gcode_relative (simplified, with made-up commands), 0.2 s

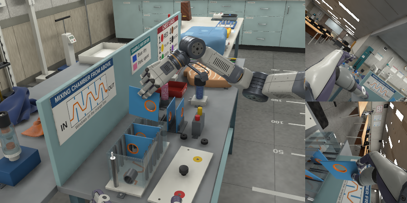R 637 -341 267, 70 -17 -69, 31 95 7, 0, tips 15 40 124, 25 53 125, 7 54 125, -10 42 56, -22 41 51. L 563 233 367, 35 -94 -3, -90 -32 -31, 96, tips 15 12 123, 21 -106 124, 4 -106 125, -13 -107 122, -28 -104 102. Base. Camera 501 525 674, 11 -89 -45, -99 -10 -4

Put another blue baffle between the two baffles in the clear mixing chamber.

T1 G91 G1 X1.1 Y7.2 Z-17.8 A-0.3 B-0.1 C2.8 S0.0
